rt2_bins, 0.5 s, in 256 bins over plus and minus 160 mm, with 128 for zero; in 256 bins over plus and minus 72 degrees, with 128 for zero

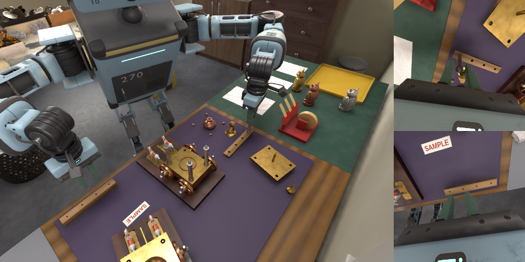R 474 -318 884, 0 2 -100, 31 -95 -2, 26. L 502 267 862, 0 0 -100, 44 -90 0, 28. Base. Camera 929 -213 1399, -62 35 -70, 52 86 -3

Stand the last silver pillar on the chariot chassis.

0 128 128 128 128 128 128 194 128 128 135 128 128 128 255 128 128 128
